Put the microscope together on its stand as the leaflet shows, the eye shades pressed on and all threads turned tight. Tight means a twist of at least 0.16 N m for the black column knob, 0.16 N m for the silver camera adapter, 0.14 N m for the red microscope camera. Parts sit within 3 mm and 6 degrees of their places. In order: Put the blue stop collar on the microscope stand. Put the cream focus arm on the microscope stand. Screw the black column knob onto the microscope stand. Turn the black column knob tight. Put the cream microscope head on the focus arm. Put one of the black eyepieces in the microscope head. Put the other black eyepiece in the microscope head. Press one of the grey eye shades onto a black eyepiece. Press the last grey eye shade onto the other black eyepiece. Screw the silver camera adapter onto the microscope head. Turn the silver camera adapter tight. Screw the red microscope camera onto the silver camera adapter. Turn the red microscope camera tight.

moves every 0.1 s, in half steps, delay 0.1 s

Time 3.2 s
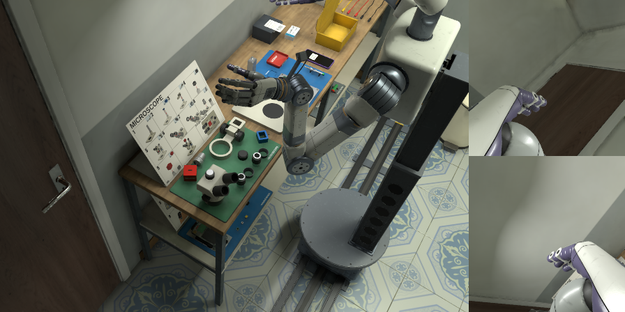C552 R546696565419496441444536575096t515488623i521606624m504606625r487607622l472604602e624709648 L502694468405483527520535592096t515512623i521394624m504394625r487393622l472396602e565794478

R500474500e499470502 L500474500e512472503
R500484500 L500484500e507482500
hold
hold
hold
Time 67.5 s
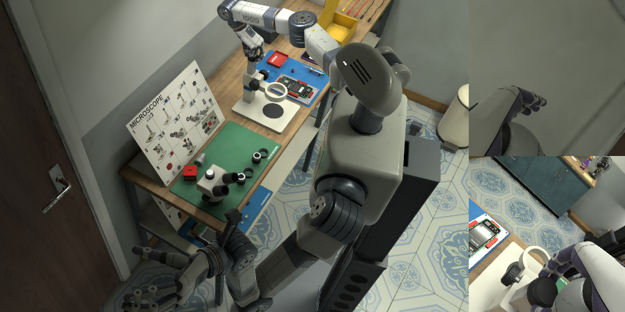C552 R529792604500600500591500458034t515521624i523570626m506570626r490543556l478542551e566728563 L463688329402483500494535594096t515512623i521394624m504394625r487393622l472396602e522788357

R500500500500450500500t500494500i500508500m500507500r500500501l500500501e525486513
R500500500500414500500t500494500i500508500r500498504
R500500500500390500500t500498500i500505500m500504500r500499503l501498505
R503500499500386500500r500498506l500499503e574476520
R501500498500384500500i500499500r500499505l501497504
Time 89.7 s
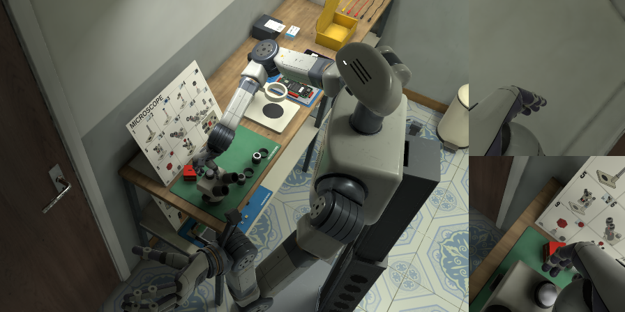C552 R490822477527595484419531550060t514509624i524584625m507585625r490540566l479539559e538742541 L463688329402483500494535594096t515512623i521394624m504394625r487393622l472396602e522788357

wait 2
Rt501505500i500495500m500495500
hold
Ri500495500m500495500
Rt500504500i500495500m500495500
Rt500504500i500495500m500495500
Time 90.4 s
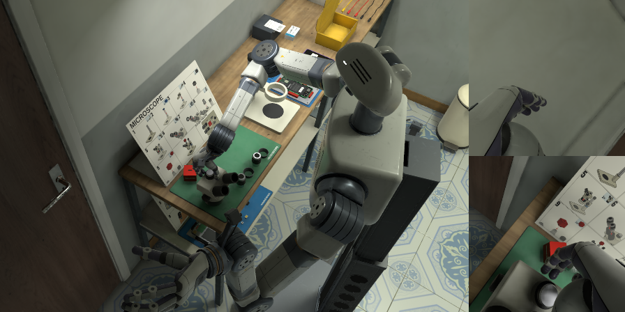C552 R490822477527595484419531550051t515514624i524580625m507580626r490540566l479539559e538742541 L463688329402483500494535594096t515512623i521394624m504394625r487393622l472396602e522788357

Rt500504500i500495500m500495500
Rt500504500i500495500m500495500
Rt500504500i501500500m500499500
Rt500504500i500501500
Rt500505500
Rt500505500
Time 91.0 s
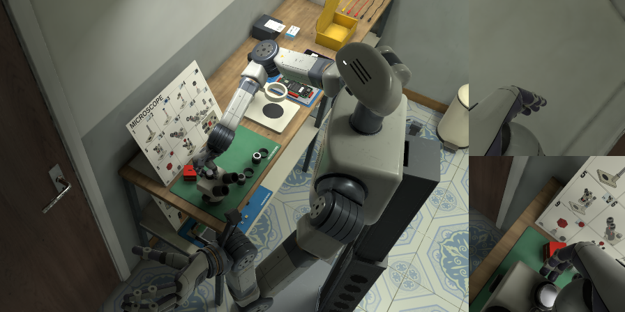C552 R490822477527595484419531550043t515518625i524576626m507576626r490540566l479539559e538742541 L463688329402483500494535594096t515512623i521394624m504394625r487393622l472396602e522788357

Rt500505500
Rt500506500
hold
Rt500507500
Rt500507499
Rt501511497i500495499m499494498
Rt502528491i499486497m499486495r500500498l500500498
Rt505542483i498478495m499478492r500500497
Rt505546480i498477494m499477492l501500497
Rr500500497
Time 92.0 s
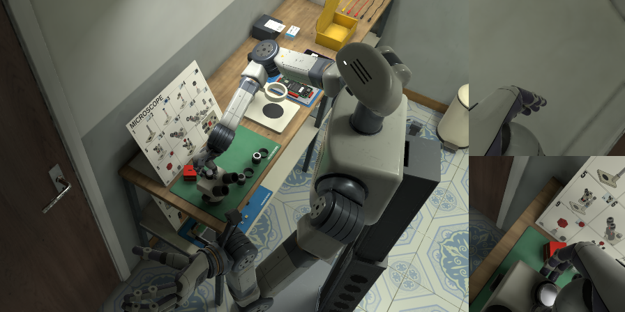C552 R490822477527595484419531550037t515522624i524574625m506574625r490540564l478539558e538742541 L463688329402483500494535594096t515512623i521394624m504394625r487393622l472396602e522788357

Ri497478494m499478492r500500497l501501498
Rl500500498
Rr500501497l500500498
R500502500500500500500
R499498502i498477494r500501497l500501498
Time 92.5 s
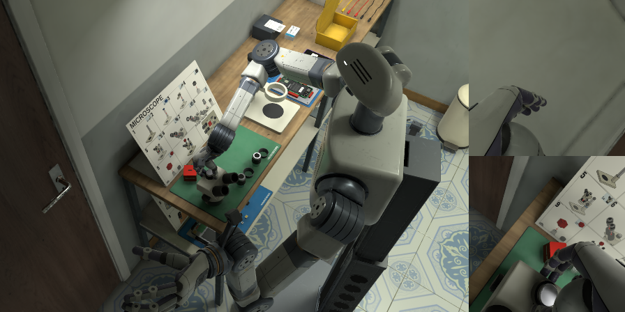C552 R490822477526595484419531550036t514523624i523574625m506574625r490540560l479540555e538742541 L463688328402483500494535594096t515512623i521394624m504394625r487393622l472396602e522788357

R501478503e496482502
R501450505
R505414512i498476493m500477491r500501498l500501498
R514388524
R524382542500498500500e535436546
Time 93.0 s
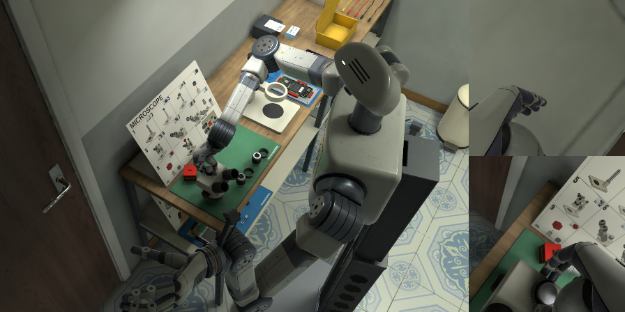C552 R490815479526595484419531550036t515524624i523575626m506575625r490541557l478541552e539738543 L462689329401483500494535594096t515512623i521394624m504394625r487393622l472396602e522788357

R534388557e554438558
R542408574e571446561
R549426587e591454566
R554444597499498497500e605464562
R557456604e619472559
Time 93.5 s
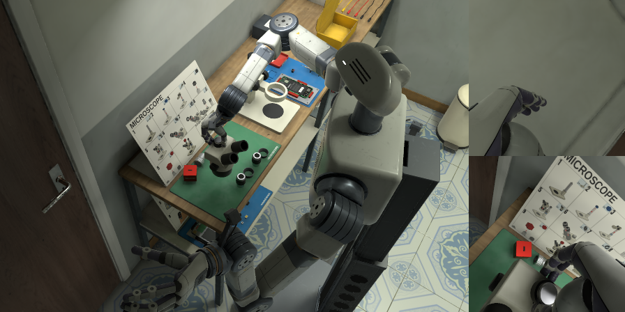C552 R498792493526595484418530550036t515524624i523575625m507575625r490542556l478542551e553725557 L462688329402483500494535594096t515512623i521394624m504394625r487393622l472396602e522788357

R562464604e625480548
R561470606498498499500e632480541
R561476606e633486527
R560478607e633490518
R560480603e625492509
